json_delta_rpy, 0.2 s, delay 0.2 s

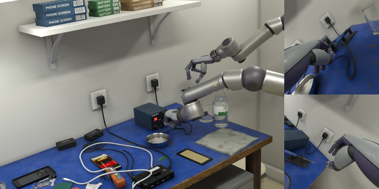R 764 -112 176, 33 12 -93, 94 -4 33, 30, tips 17 28 137, 25 75 138, 5 75 138, -11 31 88. L 768 177 15, 33 -20 -92, -78 49 -39, 0, tips 36 -86 103, 30 -128 131, 5 -27 84, -11 -25 77. Camera 68 1691 780, 46 -83 -33, -88 -46 -9

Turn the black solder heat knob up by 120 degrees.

{"right": {"position": {"x": 0.0, "y": 0.3, "z": 0.0}}, "left": {"position": {"x": 1.4, "y": -0.6, "z": 7.1}, "index": {"index_x": 0.0, "index_y": 2.4, "index_z": 0.3}}}
